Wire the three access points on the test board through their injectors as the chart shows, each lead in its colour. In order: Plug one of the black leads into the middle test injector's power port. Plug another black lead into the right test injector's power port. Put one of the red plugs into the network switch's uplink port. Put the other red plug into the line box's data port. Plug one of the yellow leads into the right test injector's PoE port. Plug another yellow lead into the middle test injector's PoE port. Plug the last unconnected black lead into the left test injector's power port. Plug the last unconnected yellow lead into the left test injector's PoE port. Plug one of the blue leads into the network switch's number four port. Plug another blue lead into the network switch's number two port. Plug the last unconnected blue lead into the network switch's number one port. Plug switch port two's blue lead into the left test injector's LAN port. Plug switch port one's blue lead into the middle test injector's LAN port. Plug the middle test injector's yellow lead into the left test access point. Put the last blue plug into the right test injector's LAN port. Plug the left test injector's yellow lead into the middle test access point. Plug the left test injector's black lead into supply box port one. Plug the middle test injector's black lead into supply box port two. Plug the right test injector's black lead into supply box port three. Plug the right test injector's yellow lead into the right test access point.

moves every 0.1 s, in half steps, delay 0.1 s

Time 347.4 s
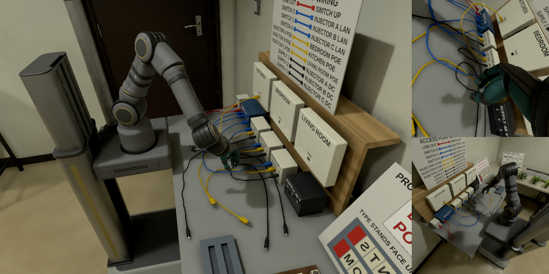C535 R512647414515598488559501581020t513523604i520556605m505555605e457550445

R436530446497560498500
R446536453497554498500
R455538461498548499500
R469532473498534499500
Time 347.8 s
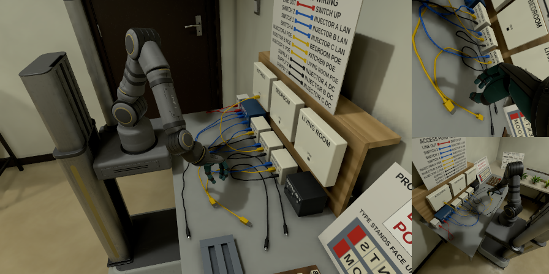C535 R500652404511598481585500553020t513523604i520556605m505555605e451547444

R480522482498522499500
R491510492498510499500
hold
hold
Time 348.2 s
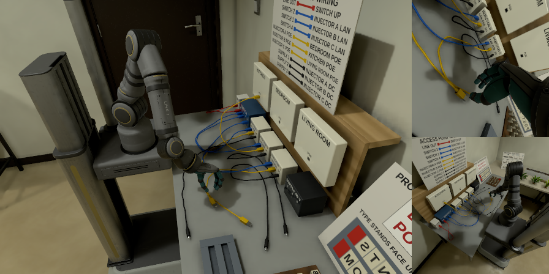C535 R495656400509597479592500538020t513523604i520556605m505555605e452548442

hold
R505502491503500502500t500497500i500503500m500503500
R505506482507498504500t500492500i500509500m500509500
R508514465511496509500t500490500i500510500m500511500
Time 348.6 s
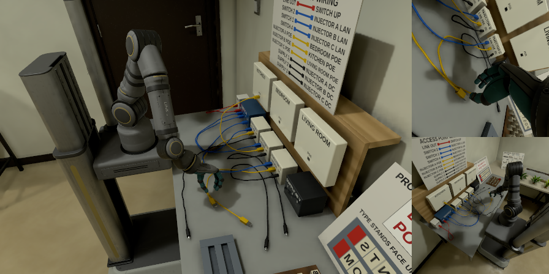C535 R495656400508598480593500538023t513521604i520557606m505557605e452548442

R509520455514494512500i500508500
R510526446515494513500
R510528446517494514500
R507532456514496512500
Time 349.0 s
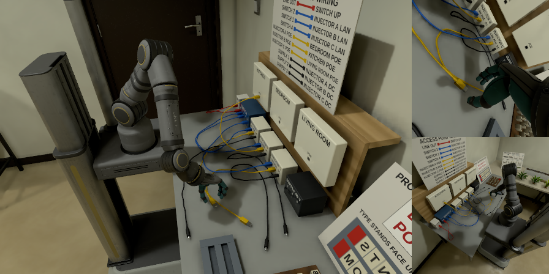C535 R496660392502599489591503541041t513513604i520566606m505567605e460554437

R506534469509496508500
R502536485
R502536497
R502528505499500502500
